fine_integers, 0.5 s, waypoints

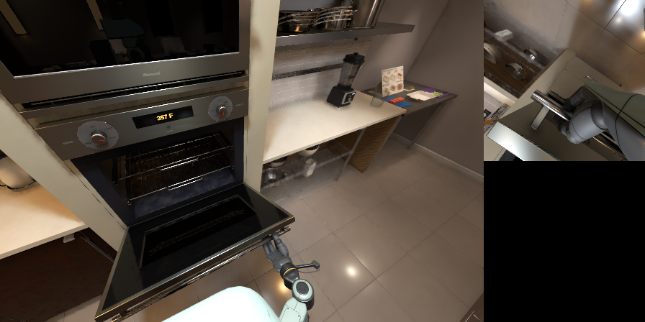R 343 386 950, 4 95 32, 1 32 -95, 0, tips 23 54 145, 35 63 151, 5 57 147, -16 58 146. Base. Head 66 42. Camera 63 77 1735, 30 68 -67, 91 -41 0
34301,38580,95040,-12412,346,-316,0,2320,5362,14539,3519,6272,15074,530,5738,14659,-1602,5818,14565,0,0,0,11508,7336

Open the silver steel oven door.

34820,35371,83910,-11958,301,-367,0,2386,7001,13814,2533,4195,14120,542,5652,14614,-1603,5812,14567,0,0,0,11505,7335
